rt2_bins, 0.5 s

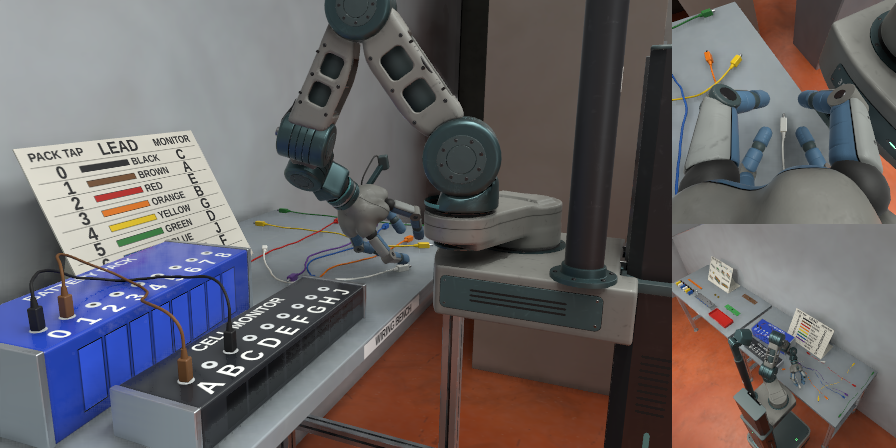R 284 -13 60, -39 -67 -64, -38 75 -54, 57, tips 0 -38 158, 38 0 157, 0 38 158, -39 0 158. Base. Camera -119 1043 360, 45 -87 -23, -89 -46 -1

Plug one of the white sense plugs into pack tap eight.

0 127 126 119 128 128 128 230 128 138 126 117 128 125 128 116 125 140 128 125 128 128 128
